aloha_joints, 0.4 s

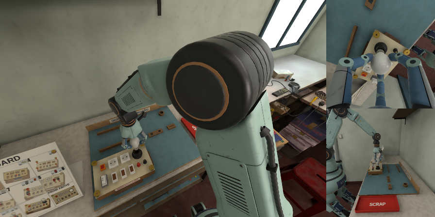R joints -24 18 107 -5 47 -156, 407 188 184, 0 0 -100, -100 -6 0, 41, tips 0 -28 146, 25 14 146, -25 15 146. Torso joints 260. Base. Camera 49 180 732, 67 -26 -70, -36 -93 0
[-0.427, 0.315, 1.869, -0.089, 0.823, -2.723, 0.29, 0.000, -0.028, 0.146, 0.025, 0.014, 0.146, -0.025, 0.015, 0.146, 0.260, 0.000, 0.000, 0.000]

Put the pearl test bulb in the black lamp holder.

[-0.442, 0.322, 1.893, -0.094, 0.794, -2.781, 0.19, 0.000, -0.016, 0.142, 0.008, 0.005, 0.140, -0.009, 0.005, 0.140, 0.260, 0.000, 0.000, 0.000]
